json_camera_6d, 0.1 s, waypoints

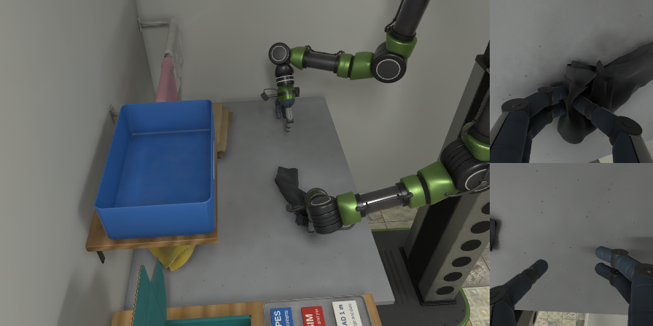R 142 -149 1481, 3 73 68, -21 -66 72, 60, tips 0 -39 145, 12 38 147, -12 37 146. L 201 172 1240, 3 48 88, -1 -88 48, 4, tips 0 10 143, 12 -12 145, -12 -11 145. Base. Camera 1001, -3 -73 -68
{"right": {"position": [0.142, -0.149, 1.481], "rotation": [-0.977, 0.168, -0.135, -0.213, -0.664, 0.717], "gripper": 0.060, "thumb": [0.000, -0.039, 0.145], "index": [0.012, 0.038, 0.147], "middle": [-0.012, 0.037, 0.146]}, "left": {"position": [0.201, 0.172, 1.240], "rotation": [-1.000, 0.022, 0.022, -0.009, -0.876, 0.481], "gripper": 0.004, "thumb": [0.000, 0.010, 0.143], "index": [0.012, -0.012, 0.145], "middle": [-0.012, -0.011, 0.145]}, "base": [0.000, 0.000, 0.000]}

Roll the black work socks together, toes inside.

{"right": {"position": [0.142, -0.149, 1.481], "rotation": [-0.978, 0.162, -0.133, -0.208, -0.665, 0.717], "gripper": 0.060, "thumb": [0.000, -0.039, 0.145], "index": [0.012, 0.038, 0.146], "middle": [-0.012, 0.038, 0.146]}, "left": {"position": [0.201, 0.158, 1.232], "rotation": [-0.999, 0.037, 0.000, -0.031, -0.835, 0.549], "gripper": 0.000, "thumb": [0.000, 0.002, 0.140], "index": [0.012, -0.005, 0.143], "middle": [-0.012, -0.004, 0.143]}, "base": [0.000, 0.000, 0.000]}
